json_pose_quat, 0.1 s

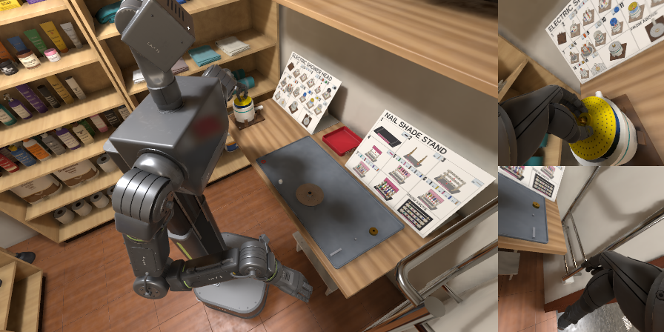R 380 -199 138, 0 0 -100, 100 0 0, 81, tips 13 -10 103, 18 89 104, 3 90 105, -11 90 102, -24 88 86. L -44 692 147, 0 -2 -100, -45 -89 2, 21, tips 12 -22 105, 20 -55 106, 5 -56 105, -9 -35 49, -18 -34 44. Base. Camera 399 -407 925, -26 60 -75, 96 27 -11
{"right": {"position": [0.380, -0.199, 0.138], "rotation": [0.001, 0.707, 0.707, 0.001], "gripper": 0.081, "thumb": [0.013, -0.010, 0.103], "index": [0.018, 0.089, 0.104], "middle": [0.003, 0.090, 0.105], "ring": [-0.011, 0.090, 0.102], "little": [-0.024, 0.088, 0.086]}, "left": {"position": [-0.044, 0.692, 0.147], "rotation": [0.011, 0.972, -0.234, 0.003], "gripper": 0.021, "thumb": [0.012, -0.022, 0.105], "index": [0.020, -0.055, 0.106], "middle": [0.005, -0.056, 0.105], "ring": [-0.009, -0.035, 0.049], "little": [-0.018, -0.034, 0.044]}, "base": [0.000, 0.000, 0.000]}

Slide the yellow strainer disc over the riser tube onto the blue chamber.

{"right": {"rotation": [0.000, 0.707, 0.707, 0.000]}, "left": {"position": [-0.045, 0.692, 0.127], "rotation": [0.011, 0.972, -0.233, 0.003], "gripper": 0.006, "thumb": [0.014, -0.030, 0.103], "index": [0.020, -0.051, 0.105], "middle": [0.005, -0.053, 0.105]}}
